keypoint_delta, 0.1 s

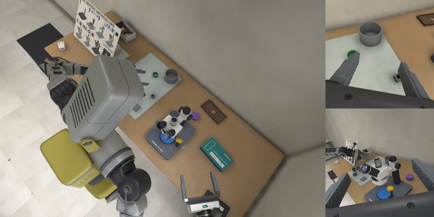R 192 811 98, -12 7 99, 99 1 12, 110. L -35 1017 684, 79 54 30, 26 15 -95, 70. Base. Camera 1170, 6 90 43, 100 -7 0

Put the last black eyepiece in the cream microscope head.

R500499500 L471507497501499521481504515 B500500500
